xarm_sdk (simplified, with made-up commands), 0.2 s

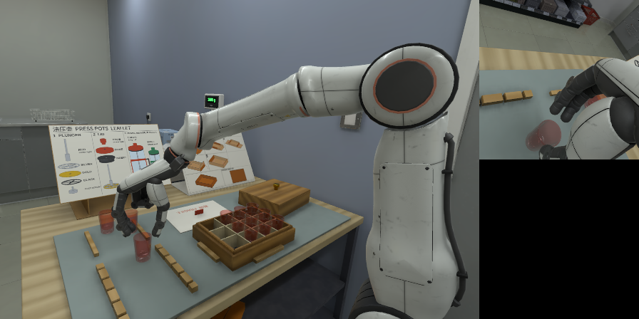R 583 190 948, 0 0 -100, 72 69 0, 49, tips 21 31 177, 33 102 178, 8 102 178, -14 57 93, -30 55 85. Base. Camera 4 405 1278, 71 -66 -23, -67 -74 6
arm.set_servo_cartesian([582.5, 189.5, 947.7, 180.0, -0.3, 133.6])
arm.set_gripper_position(308)
arm.move_thumb(21.4, 31.2, 176.6)
arm.move_index(33.2, 102.1, 178.0)
arm.move_middle(8.5, 101.6, 178.2)
arm.move_ring(-13.9, 57.4, 93.5)
arm.move_little(-30.1, 55.4, 84.8)
base.move(0.0, 0.0, 0.0)

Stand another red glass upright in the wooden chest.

arm.set_servo_cartesian([582.8, 188.9, 933.9, 180.0, -0.3, 133.6])
arm.set_gripper_position(282)
arm.move_thumb(21.4, 34.2, 176.6)
arm.move_index(33.2, 99.1, 178.0)
arm.move_middle(8.5, 98.6, 178.2)
arm.move_little(-29.7, 55.5, 85.0)
base.move(0.0, -0.2, 0.0)
